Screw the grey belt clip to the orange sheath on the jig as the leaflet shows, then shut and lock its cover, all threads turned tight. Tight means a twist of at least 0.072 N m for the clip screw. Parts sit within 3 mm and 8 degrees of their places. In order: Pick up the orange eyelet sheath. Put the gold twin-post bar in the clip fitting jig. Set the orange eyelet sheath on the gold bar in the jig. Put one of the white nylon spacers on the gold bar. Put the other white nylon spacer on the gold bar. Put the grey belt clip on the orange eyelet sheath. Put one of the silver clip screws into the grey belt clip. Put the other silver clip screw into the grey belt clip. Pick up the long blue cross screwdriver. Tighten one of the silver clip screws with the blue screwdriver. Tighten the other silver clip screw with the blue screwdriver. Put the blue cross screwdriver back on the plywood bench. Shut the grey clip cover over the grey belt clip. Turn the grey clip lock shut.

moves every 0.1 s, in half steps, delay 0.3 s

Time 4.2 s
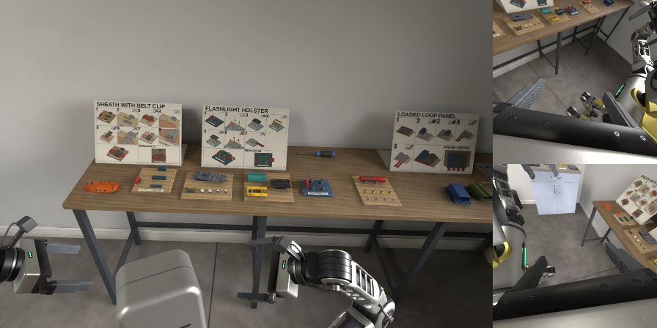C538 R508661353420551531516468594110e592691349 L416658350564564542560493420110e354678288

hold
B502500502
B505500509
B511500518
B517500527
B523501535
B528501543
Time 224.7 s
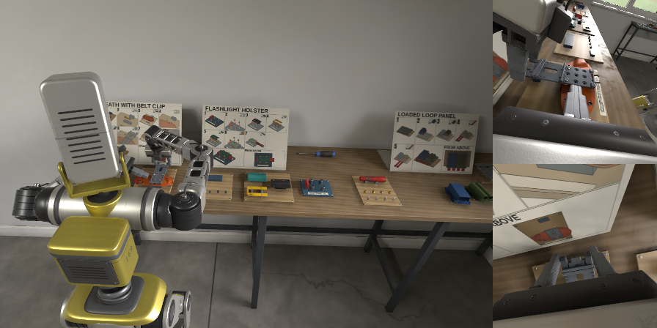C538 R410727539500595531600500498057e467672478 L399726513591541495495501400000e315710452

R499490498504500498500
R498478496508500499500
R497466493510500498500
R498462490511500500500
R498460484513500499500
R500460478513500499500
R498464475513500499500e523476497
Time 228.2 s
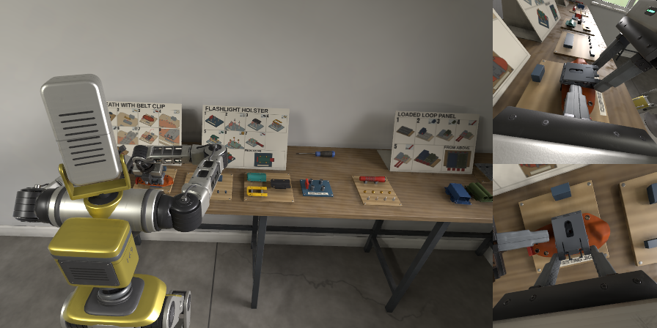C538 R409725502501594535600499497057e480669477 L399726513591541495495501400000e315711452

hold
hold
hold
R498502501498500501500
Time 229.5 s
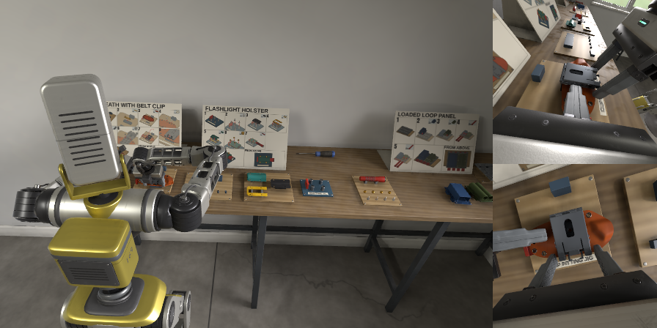C538 R409728502501594535600499498070e480670477 L399726513591541495495501400000e315711452

R500470485509500501500 L500490500
R499472472520500501500 L502478499499500503500
R499480461527500498500e496480502 L509464496500502506500
R498492458532500498500e484486504 L517462493502508510500
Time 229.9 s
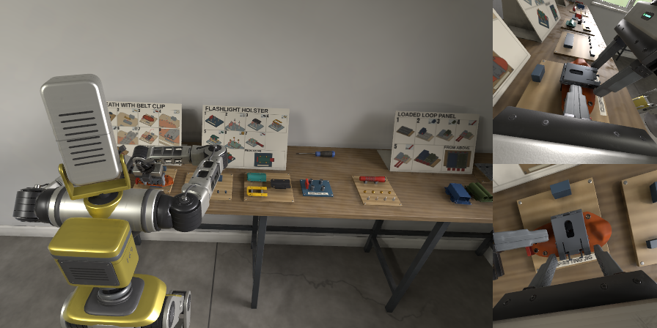C538 R409724501501594535600500498070e480668477 L399726513591541495495500400000e315711453

R498504468532500498500e478498505 L530472490502516516500
R500512485530500499460e478506505 L540488486503520523500
R502516499523500499460e482508503 L530510490503514518500
R500514504517500500460 L516522496501508508500
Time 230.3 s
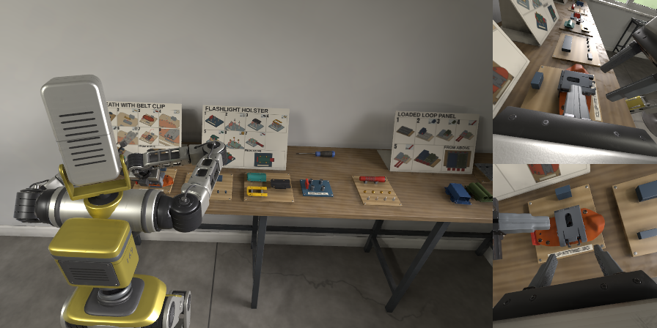C538 R409721493502584554600500498070e478666477 L402718512588546492491501400000e317706457

R499512507511500500479 L504526498
R500508506 L502518499
R500506506 L500510500
R500508506
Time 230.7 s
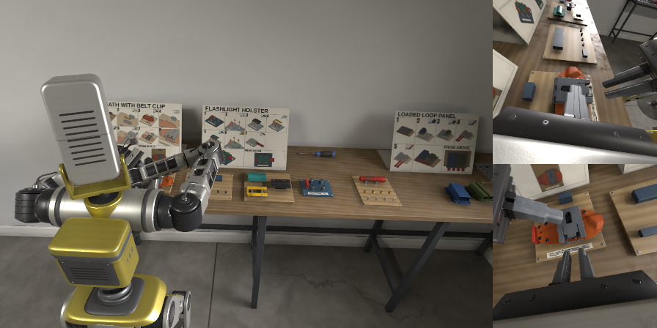C538 R409724493502575567600499498008e475667478 L407721510582555485481500402000e321705461

hold
hold
hold
R500508506
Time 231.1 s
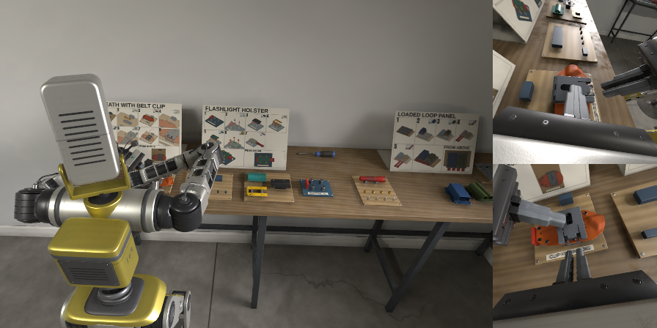C538 R409725494502574567600500498008e475668477 L407722510582555485481501402000e321705461

R502518510
R502520514498498501500
R500514517
R502504514
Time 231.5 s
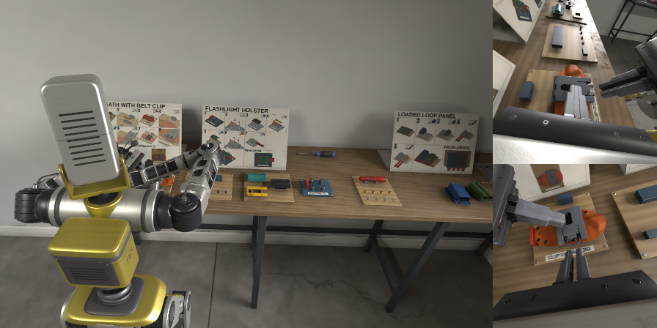C538 R409727495502574567600500498008e475668477 L407722510582555485481501402000e321705461

R502496510
R500490506
R500488504497500499500
R499488503491500499500
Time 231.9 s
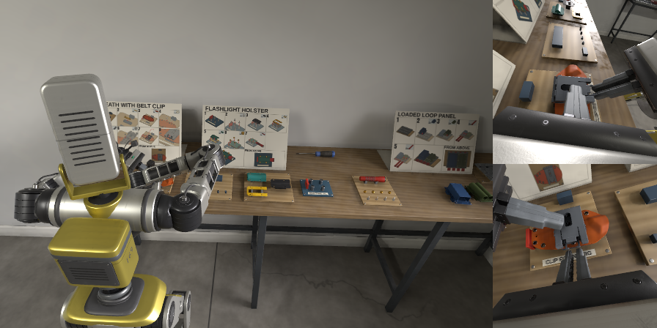C538 R409728498501574567600500499008e477670477 L407722510582555485481501402000e321705461

R499490503483500500500
R500492504479500502500
R500492504477500501500
R500494504478500500500
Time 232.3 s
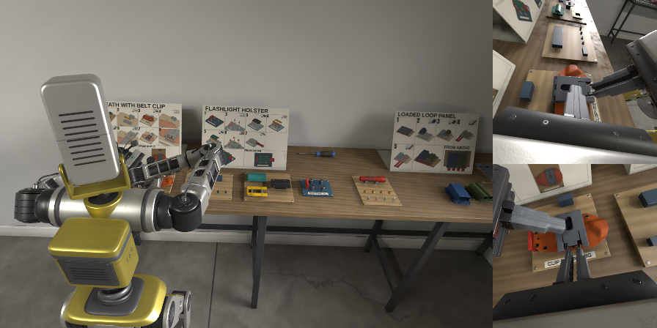C538 R409726498501577563600500498008e477668477 L407722510582555485481501402000e321705461

R500494506483500500500
R501498508489500500500
R500500511
hold
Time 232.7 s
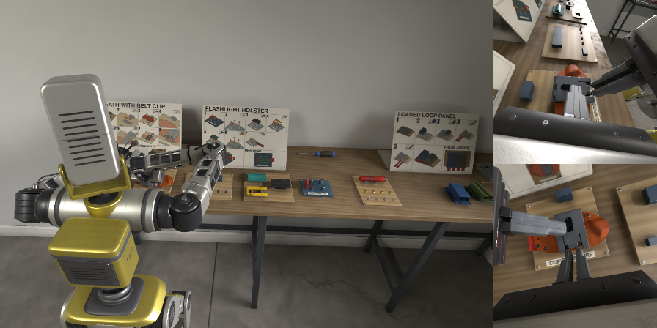C538 R409725499501587549600500498008e480667477 L407722510582555485481501402000e321705461

R500502504500500500500
hold
hold
R500498494
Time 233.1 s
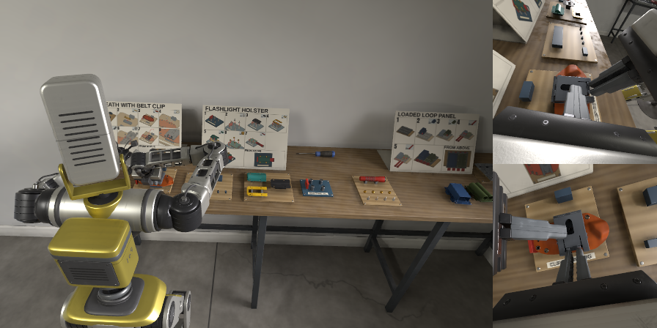C538 R409724500501588547600500499008e480667477 L407722510582555485481501402000e321705461

R500492483
R501472470496500500500
R502450462494500500503e499468498 L499506498
R510436461492498501500 L497498499
R526438463489494500512 L495486498500498504510
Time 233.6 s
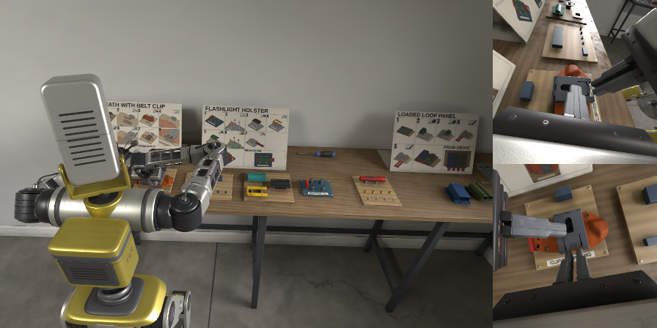C538 R409723498501589546600500499008e480666477 L407722510582555485481501402000e321705461

R556456477488488498500 L484470493500490506509
R579474494493482499513 L469464487499480509508
R594488503494478500500 L455468484499474509500
R597492504493478499511 L449476482498472512509
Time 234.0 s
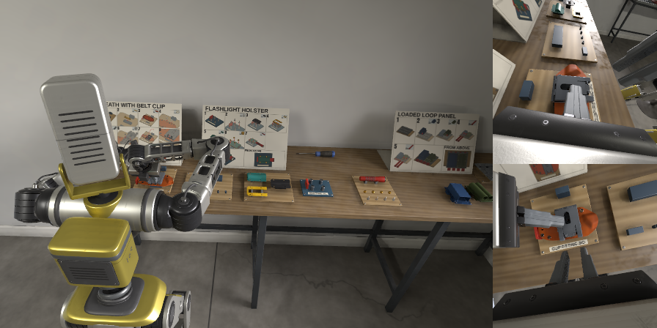C538 R413710490499591541600500502023e488659474 L407720510581556486483500402010e319703461

R590494504495480498500 L447478481498470512500
R580494504496482500504 L446478479498470512510
R562496503496486500500 L446478479499470513500
R540498503497490499500 L446480479497470514509
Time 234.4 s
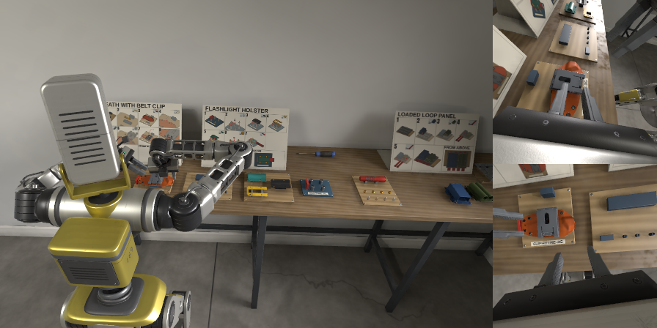C538 R433708490494593536599500517047e510660462 L397713506578562501502499400026e306699453

R518500501 L447478481498470512500
L448480482498470512505
L457484485497476510500
L471488488499484507500
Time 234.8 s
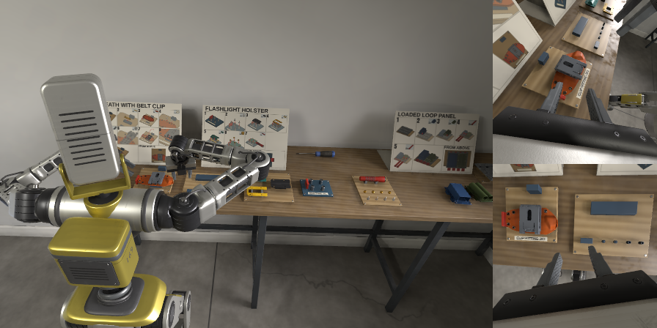C538 R444707491491594533596500526051e519661455 L385709502570570517525499403045e295692445

L484494493
hold
hold
hold
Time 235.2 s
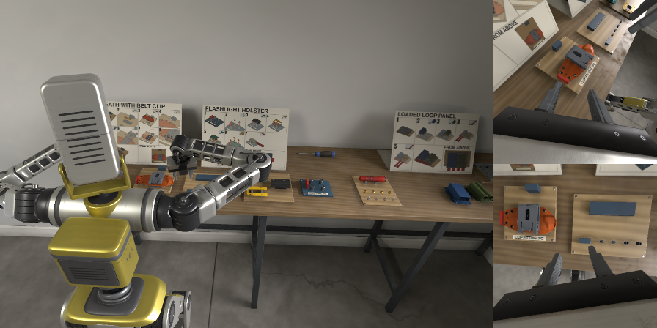C538 R444707491491594533596500526051e519661455 L377705499562574527540500408050e291688440

hold
hold
hold
hold
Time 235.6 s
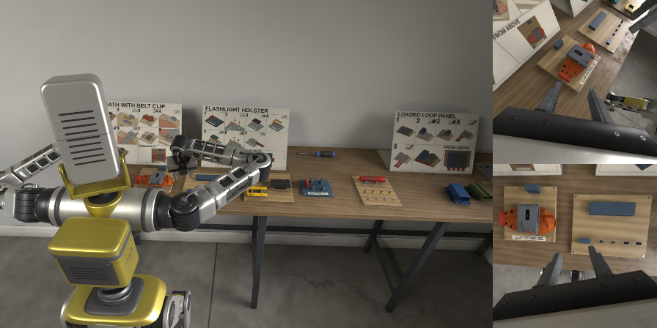C538 R444707491491594533596500526051e519661455 L377705499562574527540500408050e291688440

hold
hold
hold
hold
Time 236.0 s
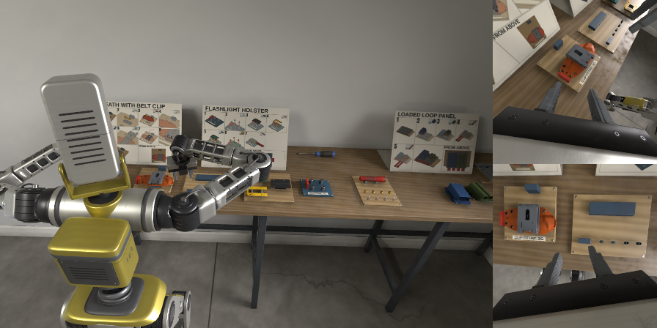C538 R444707491491594533597500526051e519661455 L377706499562574527539500408050e291688440

hold
hold
hold
hold
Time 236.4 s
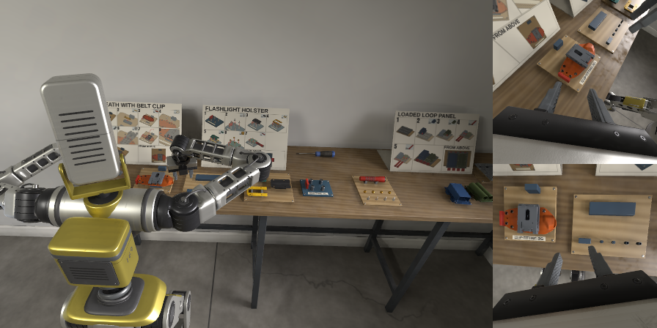C538 R444707491491594533596500526051e519661455 L377706499562574527539500408050e291688440

done
